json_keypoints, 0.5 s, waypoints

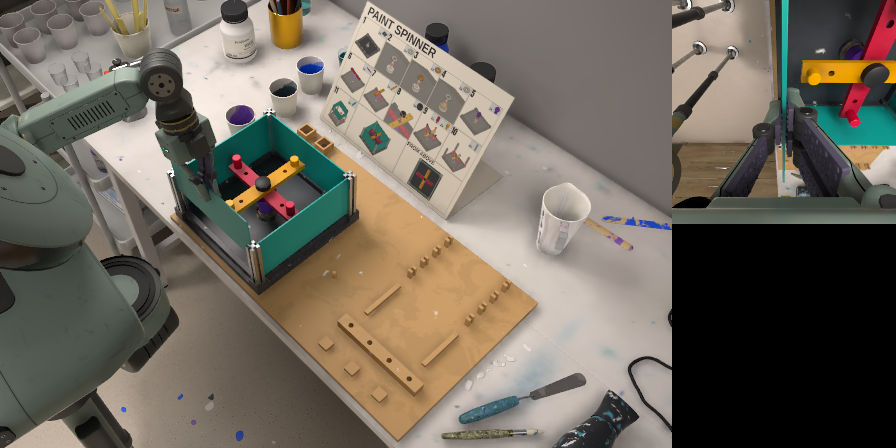R 473 170 204, 2 -26 -97, 100 8 0, 2. Camera 146 -634 1195, 37 48 -80, 78 -62 -1
{"arm": {"points": [470.8, 201.0, 320.4, 462.0, 169.2, 204.5, 484.1, 171.1, 204.4]}}

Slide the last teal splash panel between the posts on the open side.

{"arm": {"points": [470.4, 201.8, 258.3, 463.0, 170.1, 142.4, 482.9, 171.8, 142.4]}}
